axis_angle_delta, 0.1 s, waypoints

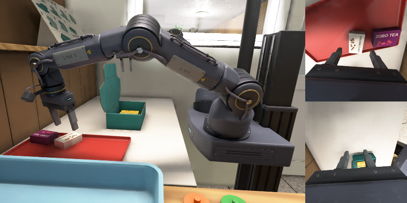R 544 -332 240, -9 4 -100, -100 -3 9, 40. L 640 212 81, -8 -20 -98, 93 -36 0, 79. Base. Camera 287 765 323, 8 -97 -25, -100 -9 3

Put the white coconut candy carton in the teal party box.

right position: 0.0 0.0 0.0
left position: -0.1 0.0 -4.6; rotation: 0.15 -0.48 0.86 0.2
base: 0.0 0.0 0.0
